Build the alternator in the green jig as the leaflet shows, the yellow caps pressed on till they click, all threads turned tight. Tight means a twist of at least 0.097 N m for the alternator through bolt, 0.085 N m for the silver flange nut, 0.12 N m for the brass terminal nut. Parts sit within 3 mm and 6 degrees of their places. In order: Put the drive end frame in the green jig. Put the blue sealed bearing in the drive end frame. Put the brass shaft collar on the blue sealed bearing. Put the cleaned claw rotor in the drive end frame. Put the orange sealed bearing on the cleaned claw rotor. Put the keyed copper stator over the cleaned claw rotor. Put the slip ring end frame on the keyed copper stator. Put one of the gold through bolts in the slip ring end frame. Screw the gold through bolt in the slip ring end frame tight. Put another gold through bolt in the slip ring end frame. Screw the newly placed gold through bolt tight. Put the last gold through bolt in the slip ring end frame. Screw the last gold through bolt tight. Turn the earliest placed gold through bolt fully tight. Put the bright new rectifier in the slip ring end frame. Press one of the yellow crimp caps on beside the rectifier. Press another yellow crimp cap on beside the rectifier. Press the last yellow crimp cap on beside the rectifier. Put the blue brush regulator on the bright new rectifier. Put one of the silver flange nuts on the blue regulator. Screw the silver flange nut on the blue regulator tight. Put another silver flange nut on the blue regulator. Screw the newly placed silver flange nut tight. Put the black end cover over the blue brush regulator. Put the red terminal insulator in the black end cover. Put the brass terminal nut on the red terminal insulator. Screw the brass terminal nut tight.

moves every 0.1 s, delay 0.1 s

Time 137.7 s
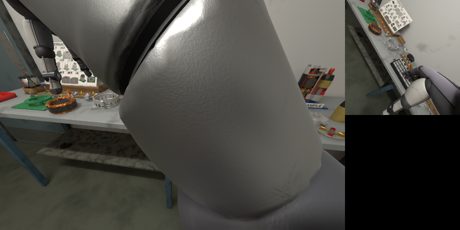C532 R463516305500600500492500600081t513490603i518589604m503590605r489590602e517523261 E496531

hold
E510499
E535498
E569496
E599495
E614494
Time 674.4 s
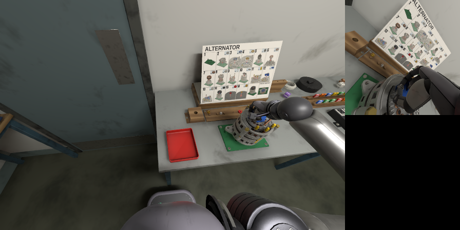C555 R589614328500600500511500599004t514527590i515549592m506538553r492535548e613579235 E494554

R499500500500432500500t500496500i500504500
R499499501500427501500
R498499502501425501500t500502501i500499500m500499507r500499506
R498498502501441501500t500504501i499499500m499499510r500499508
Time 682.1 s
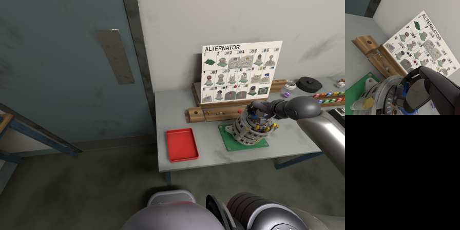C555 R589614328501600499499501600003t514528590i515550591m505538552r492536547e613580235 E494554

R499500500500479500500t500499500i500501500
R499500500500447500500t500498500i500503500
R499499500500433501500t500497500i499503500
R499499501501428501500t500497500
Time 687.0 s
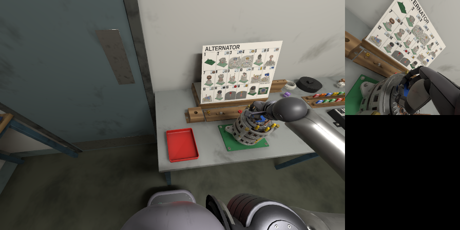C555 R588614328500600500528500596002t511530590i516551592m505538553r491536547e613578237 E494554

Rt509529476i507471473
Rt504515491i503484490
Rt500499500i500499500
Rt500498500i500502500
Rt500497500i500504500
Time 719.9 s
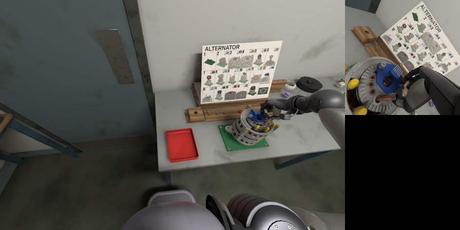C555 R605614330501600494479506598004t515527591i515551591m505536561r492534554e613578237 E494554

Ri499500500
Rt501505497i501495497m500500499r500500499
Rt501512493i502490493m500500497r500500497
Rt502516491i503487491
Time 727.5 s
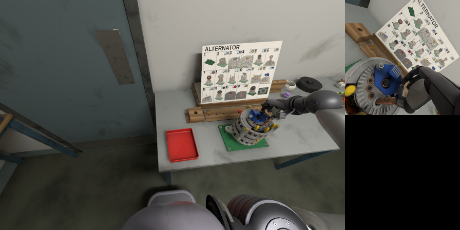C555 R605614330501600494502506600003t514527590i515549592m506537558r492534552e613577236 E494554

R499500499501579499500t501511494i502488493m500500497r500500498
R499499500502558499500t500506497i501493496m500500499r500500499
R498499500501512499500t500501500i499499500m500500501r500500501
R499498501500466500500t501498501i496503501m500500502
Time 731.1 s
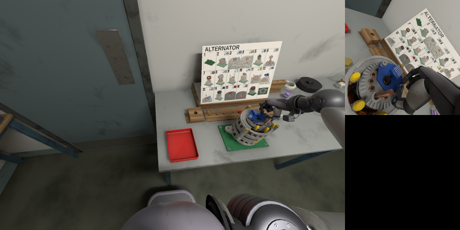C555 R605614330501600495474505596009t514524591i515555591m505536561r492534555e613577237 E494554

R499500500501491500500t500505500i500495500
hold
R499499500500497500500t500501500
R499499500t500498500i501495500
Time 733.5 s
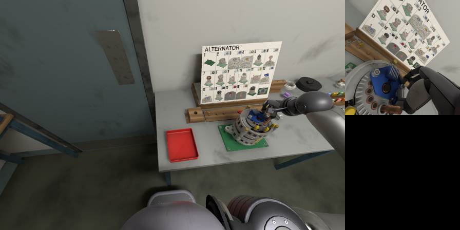C555 R605615330500600493509507599008t514524590i516552591m505537554r492534550e613576236 E494554

hold
Rt500500499i500499499
Rt500505497i501494497m500500499r500500499
Rt501510494i502489494m500500497r500500497
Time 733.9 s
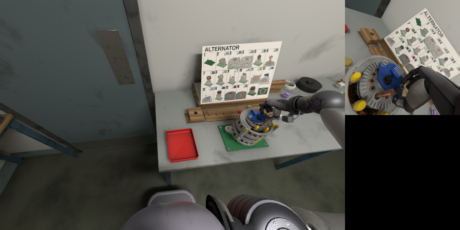C555 R605615330501600495474505596005t515527591i515552591m506536562r492534555e613577237 E494554

Rt502514493i503487493
Rt501509495i502492496m500500497
R499499500500512500500t500505498i501496499m500500497r500500498
R499499500499535500500r500500498
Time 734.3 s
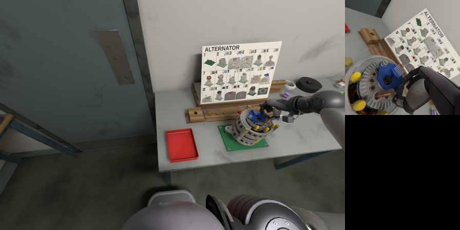C555 R605615330502600495474505596003t515527590i515549590m506536559r492534553e613577237 E494554

R499500499499557500500m500500497r500500498
R499500499500571500500t501507498i501494498r500500498
R499499500501577499500t501508497i501492497m500500497r500500498
R499499500502579499500t501510496i501490496r500500498
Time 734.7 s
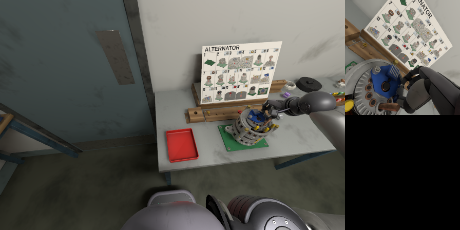C555 R605615330499600493522507597003t514528590i516550591m506537556r492534550e613576236 E494554

R498499500502558499500t501505498i501494498m500500499r500500499
R498499501501512499500t500500499i500500499m500500501r500500501
R498500501500466500500t500498499i500502499
R499500500499435500500t500497499i500503499
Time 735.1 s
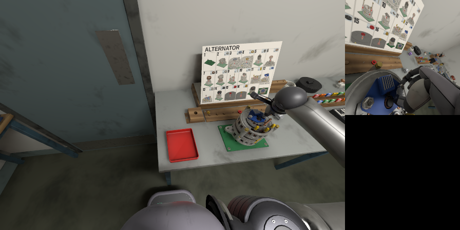C555 R605615330496600497577505563003t514527590i516550592m506536554r492534549e613575244 E494554

R500499499500425500500t500497500i500503500m500500501
R500499500501423500500
R499498502502432500500t501504501i500497501m500500507r500500506
R499498502502454500500t501504501
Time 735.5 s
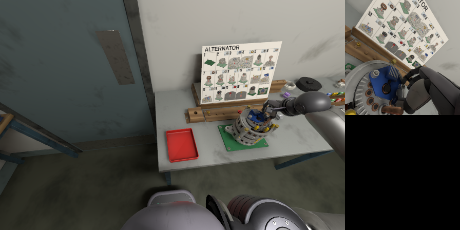C555 R605615330499600493514507599008t514524590i516553591m506536555r492534550e613577236 E494554

Ri500496501
Rt500498500i500495500
Rt500500499i500498499
Rt500507496i501493496m500500499r500500498
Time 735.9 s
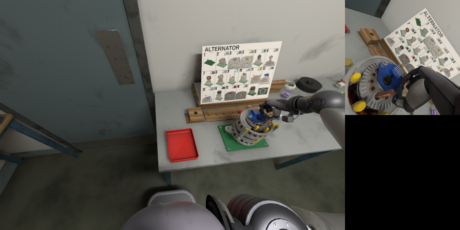C555 R605615330501600496474505597004t515526591i516549592m506536562r492534556e613577237 E494554

Rt501514493i502489492m500500497
Rt501511495i502491494r500500497
R499500500500508500500t501511495i501490494m500500497
R498500499499530500500t501509497i498492496m500500497r500500498
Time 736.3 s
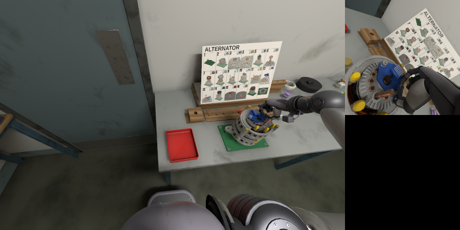C555 R605615330501600496474505596003t514527590i519548591m506537560r492534554e613577237 E494554

R499500499499552500500t501507497i499493497r500500498
R500500499500568500500i501492496m500500497r500500498
R500500499501574499500t502510495i502490494r500500498
R499500499501577499500t502511495i503488494m500500498r500500498
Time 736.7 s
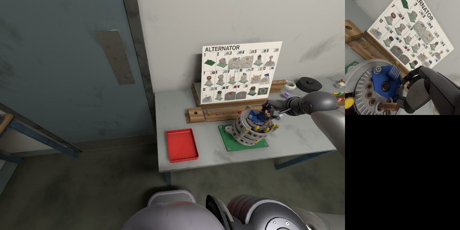C555 R605615330499600494517506598003t514527590i515549592m506537556r492534551e613577236 E494554

R499499499502568499500t501509496i502491495
R499499500501526499500t500502499i500498499m500500501r500500501
R499499500501479499500t500498500i500502500
R499499500500443500500t501497500i500503500
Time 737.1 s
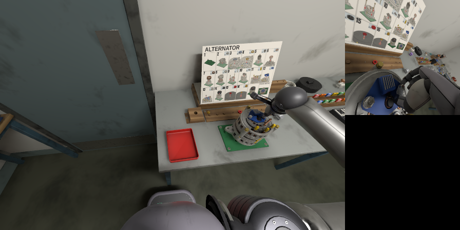C555 R605615330496600496578505562002t514528590i515548591m506537555r492534550e613575244 E494554

R499499500500429500500t500496500i499504500
R499499500500426500500t500496500i499504500
R499499501501428500500t500502501i500500501m500500507r500500504
R499499502502445500500t500504501i500501501e501497501
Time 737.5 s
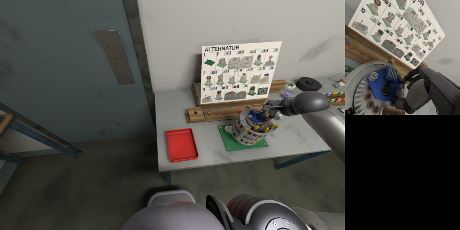C555 R605615330499600493522507597008t514524590i515552591m506537556r492534551e613577237 E494554

R499499502502467500500
Rt500504500i500501500
Rt500501498i500497499m499500500
Rt501506496i501492496m500500498r500500499
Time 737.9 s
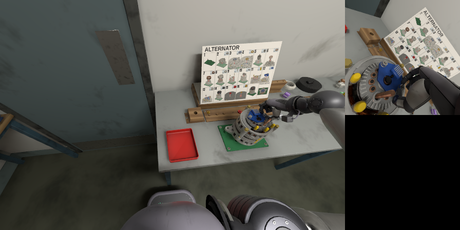C555 R605615330501600495474505597006t514526591i515553592m506536563r492534555e613576237 E494554

Rt501512493i502487493m500500497r500500497
Rt502514492i503487492
R499499500500502500500t501513494i502489494m500500497
R499499500500518500500t501509495i502492496r500500498
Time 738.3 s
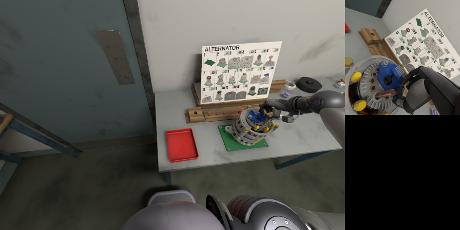C555 R605615330501600495474505596003t515527590i515550590m506536560r492534553e613576237 E494554

R499500500499540500500t500505497i501495498m500500497r500500498
R500500500499559500500m500500497r500500498
R499500500500570500500t501506497r500500498
R499499500501575499500t501508496i501492496m500500497r500500498
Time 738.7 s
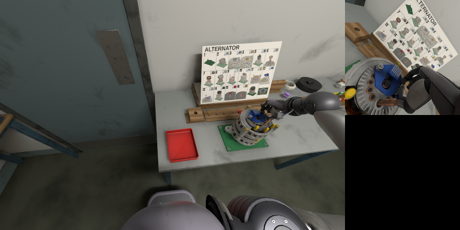C555 R605615330500600494506506600003t514527590i516550591m506537557r492534550e613576236 E494554

R499499500501578499500t502510495i502491495r500500498
R499499500502553499500t501505498i501495498m500500499r500500499
R499499500501506499500t499500500i500499500m500500502r500500501
R498499500500462499500t500498500i499502500m500500502
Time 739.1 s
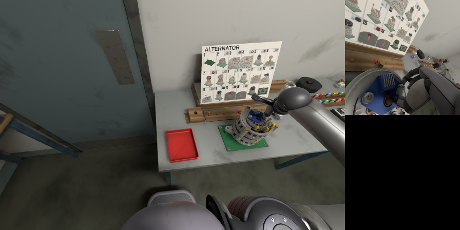C555 R605615330496600496576506565003t514527590i516549591m506537554r492534548e613575244 E494554

R499499500499435500500t500497500i499503500
R499499500500427500500i500503500
R499499501501426500500
R499499501501434500500
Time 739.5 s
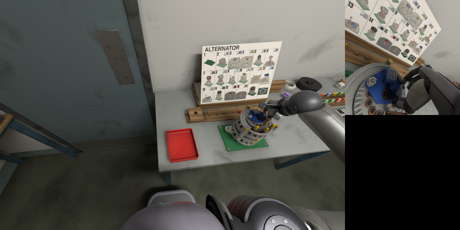C555 R605615330498600494534507594007t514525590i515552591m506537556r492534550e613576237 E494554

R499499501502454500500
R499499501
Ri499501500m500500502r500500502
Rm500500504r500500504
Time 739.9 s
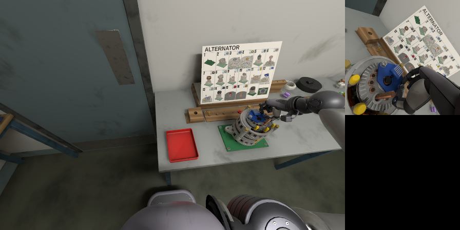C555 R605615330501600495476505597008t514524590i515553591m506537556r492534550e613577236 E494554

Ri499501500m500500504
Ri500501501m500500504r500500503
R499499500499495499500r500500502
R499498501499489499500t500501501i500499501m500500502r500500502
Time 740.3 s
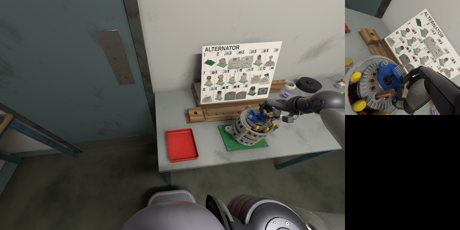C555 R605615330501600496474504596008t514524590i515554591m506536560r492534553e613577237 E494554

R499498501499487499500t501504500i501495500
Rt501504501
Rt500499500i500495500
Ri500495500
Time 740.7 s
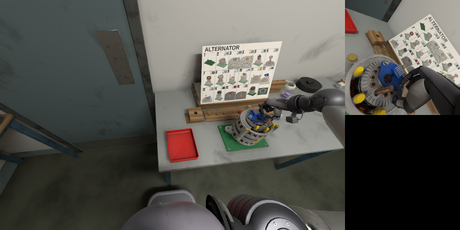C555 R605615330503600495463506593005t515526591i515551592m506536562r492534555e613577238 E494554

Rt500500499i500499499
Rt501508497i501494496m500500499r500500499
Rt501514493i502490492m500500497r500500497
R499499499500501500500t502516492i503487492
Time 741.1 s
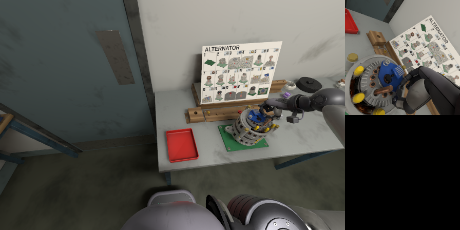C555 R605615331503600495462506592005t515525590i515548591m506536562r492534555e613576238 E494554

R499499499500515500500m500500497
R499500499500534500500t502516492i503486491m500500497r500500498
R499500499500551500500t501511495i502490494r500500498
R499500499501560500500t501510496i502491495m500500497r500500498
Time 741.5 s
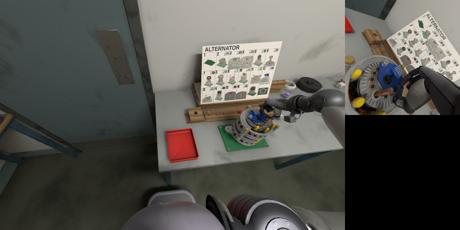C555 R605615330502600494475506597003t515527590i515548591m506536558r492534552e613577237 E494554

R499500499501564500500t501512495i502489494r500500498
R499500499501565499500t502513494i503487493m500500497r500500498
R498500499501565499500t502514492i502486491r500500498
R498500499501564499500t503514493i502486492
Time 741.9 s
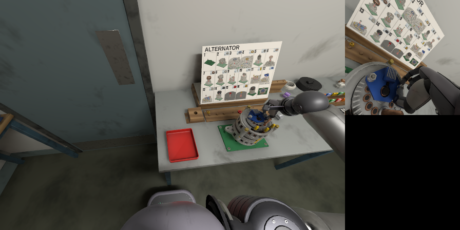C555 R605615330498600495541506591003t514527590i516549591m506536555r492534550e613576238 E494554

R498500499501534500500t501507497i502493497
R498500500500490500500t500499500i501500500m500500501r500500501
R498500500499451500500t500498500i500502500
R498500500499431500500t500497500i500503500
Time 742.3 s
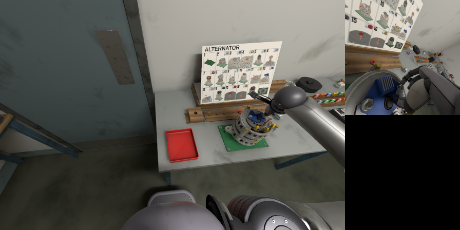C555 R605615330496600497576505564003t514527590i516549592m506536554r492534549e613575244 E494554

R499499500500426500500t500496500i500503500
R499499501500426500500t500498500i500503500
R499499502501437500500t501505500i499500500m500500508r500500506
R499499502502459500500t501505500
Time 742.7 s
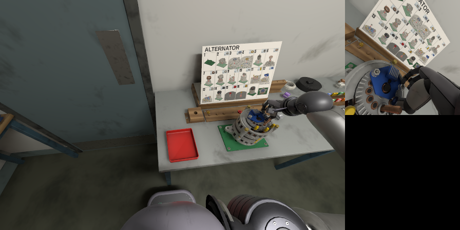C555 R605615330500600493509507599008t514523590i516552592m506536555r492534550e613577236 E494554

Ri499500500
R499499500501493500500t500499499i499499499
R499499500t501504497i501495497m500500499r500500499
Rt501510495i502489495m500500497r500500497e501495501
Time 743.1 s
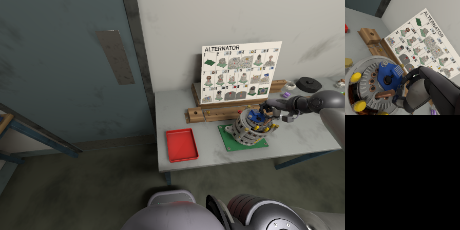C555 R605615330501600495474505596005t514526591i515552591m506536563r492534555e613577237 E494554

Rt502515493i503487493
Rt501513494i502489494m500500497
R499500500499510500500t501509496i502492497m500500497r500500498
R499500500499531500500t500506497i501494498r500500498
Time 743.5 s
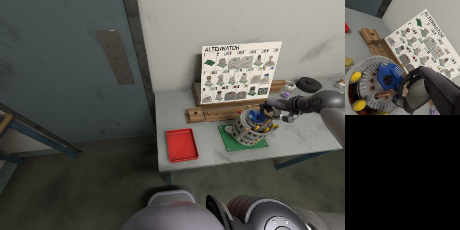C555 R605615330502600495473505596003t515527590i515549591m506536560r492534553e613576237 E494554

R499500500500552499500m500500497r500500498
R499500499500567499500t501508497i501493497r500500498
R499500500501573499500t501510495i501491495m500500497r499500498
R499500500502577499500t502511494i502490494r499500498
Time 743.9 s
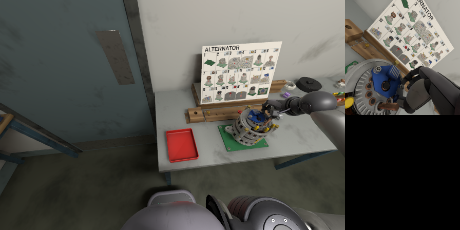C555 R605615330500600493517506598003t514527590i516550591m506536556r492534550e613575236 E494554

R499499500502567499500t501508496i501492496r500500499
R499499500501526499500t501502499i501497499m500500501r501500500
R498499501500479500500t500499500i500501500r501500501
R498499500499443500500t500497500i500503500
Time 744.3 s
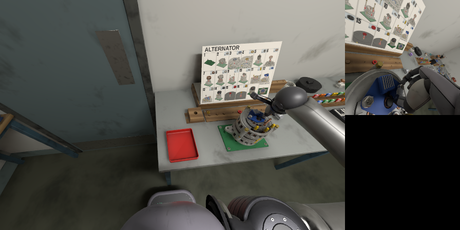C555 R605615330496600496578505563003t514527590i515549591m506536554r492534549e613575245 E494554

R499499500500429500500t500497500i500504500r500500501
R500499500500426500500
R500499501501428500500t500502501i499498501m499500507r499500506
R499499502502445500500t501504501i500496501
